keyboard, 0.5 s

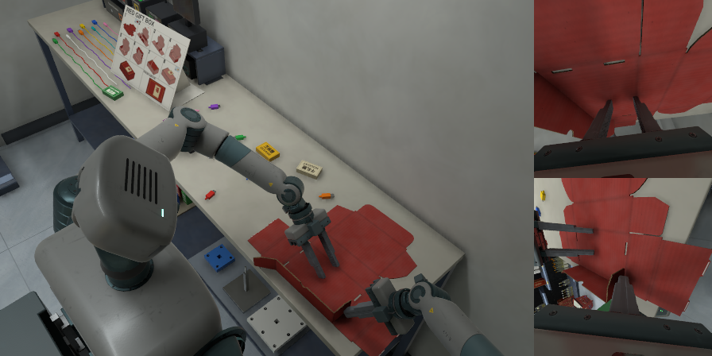R 230 1112 564, -53 80 30, 51 57 -64, 0. L 185 1128 709, 44 75 -49, 75 0 67, 47. Base. Camera 1988, 1 73 69, 100 -1 0

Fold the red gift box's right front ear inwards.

R> a46 f3 w16
